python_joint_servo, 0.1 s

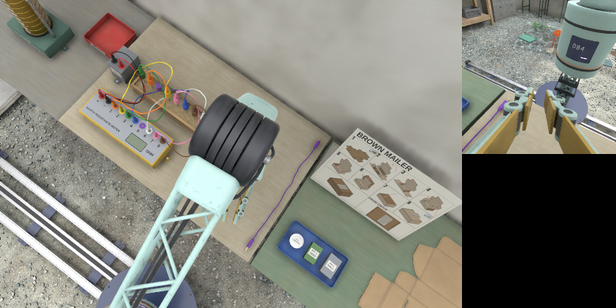R joints -5 55 102 -14 78 -6, 557 -31 153, -76 -31 -57, -37 93 -2, 24. Torso joints 155. Camera 419 0 1282, 26 8 -96, 58 -81 9
arm.servo_j([-0.094, 0.957, 1.774, -0.246, 1.355, -0.098])
arm.gripper.move(0.024)
torso.move(0.155)

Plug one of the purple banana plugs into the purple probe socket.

arm.servo_j([0.032, 0.984, 1.739, -0.204, 1.370, -0.083])
